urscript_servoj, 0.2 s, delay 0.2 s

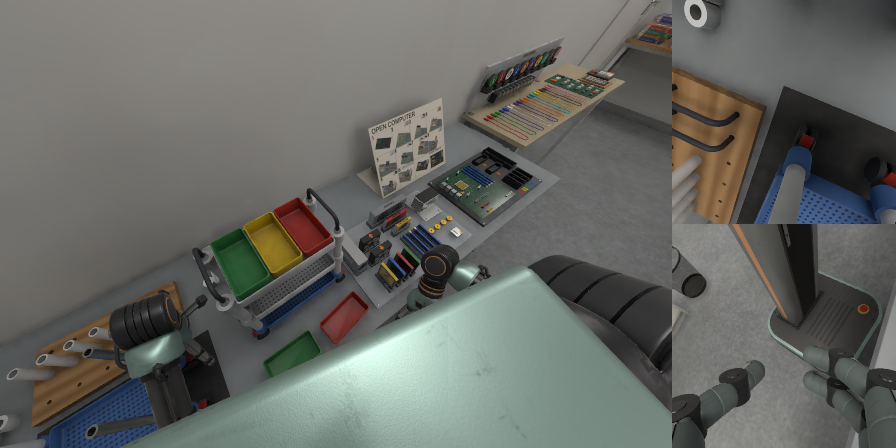R joints -37 40 126 61 -101 -12, 130 -263 80, -46 34 -82, 77 60 -19, 30, tips 0 -24 145, 12 23 146, -12 23 147. L joints -14 -2 133 -16 -108 23, 348 285 134, 16 23 -96, -85 -46 -25, 126, tips 0 94 133, 12 -93 134, -12 -93 134. Torso joints 756. Base. Head -22 55. Camera 118 -28 755, 53 -21 -82, -37 -93 0
servoj([-0.6440, 0.6951, 2.1921, 1.0625, -1.7661, -0.2010]) # right
rq_move(195) # right
set_thumb([0.000, -0.024, 0.145]) # right
set_index([0.012, 0.023, 0.146]) # right
set_middle([-0.012, 0.023, 0.147]) # right
servoj([-0.2493, -0.0347, 2.3177, -0.2737, -1.8924, 0.3946]) # left
rq_move(0) # left
set_thumb([0.000, 0.094, 0.133]) # left
set_index([0.012, -0.093, 0.134]) # left
set_middle([-0.012, -0.093, 0.134]) # left
set_torso([0.756])
set_base([0.000, 0.000, 0.0000])
set_head([-0.3842, 0.9600])

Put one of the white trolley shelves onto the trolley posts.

servoj([-0.6437, 0.6939, 2.1925, 1.0616, -1.7673, -0.2007]) # right
set_index([0.012, 0.024, 0.146]) # right
set_middle([-0.012, 0.023, 0.146]) # right
servoj([-0.0343, -0.0340, 2.2129, -0.3637, -1.8887, 0.3843]) # left
set_thumb([0.000, 0.095, 0.132]) # left
set_middle([-0.012, -0.093, 0.135]) # left
set_head([-0.3831, 0.9600])
